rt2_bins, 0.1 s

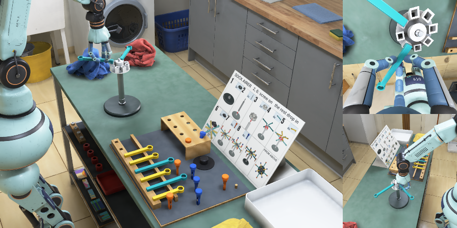R 387 97 248, 5 -3 -100, -56 -83 0, 20, tips 0 -16 147, 16 9 147, -17 8 147. Base. Camera -159 -1608 1158, 38 73 -56, 89 -46 0

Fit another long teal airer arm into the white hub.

0 128 128 126 128 128 128 246 128 128 128 128 128 128 128 128 128 128 128 128
